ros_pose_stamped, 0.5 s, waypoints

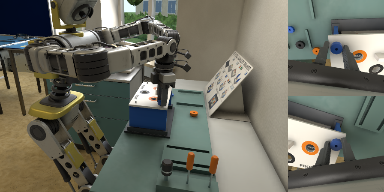R 466 -111 167, 0 1 -100, 52 -85 -1, 27. L 456 133 167, 0 0 -100, -22 -97 0, 33. Base. Camera 567 -849 496, -21 90 -39, 97 24 2
right_pose: {position: {x: 0.4661, y: -0.1113, z: 0.1666}, orientation: {x: -0.963, y: -0.270, z: 0.001, w: 0.005}}
right_gripper: {position: 0.0266}
left_pose: {position: {x: 0.4556, y: 0.1327, z: 0.1669}, orientation: {x: 0.994, y: -0.112, z: -0.001, w: 0.000}}
left_gripper: {position: 0.0331}
base: {forward: 0.0000, left: 0.0000, turn_left: 0.000}

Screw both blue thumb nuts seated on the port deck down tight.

right_pose: {position: {x: 0.4662, y: -0.1113, z: 0.1665}, orientation: {x: -0.971, y: 0.238, z: 0.000, w: 0.002}}
right_gripper: {position: 0.0161}
left_pose: {position: {x: 0.4554, y: 0.1324, z: 0.1668}, orientation: {x: 0.900, y: 0.435, z: -0.001, w: 0.000}}
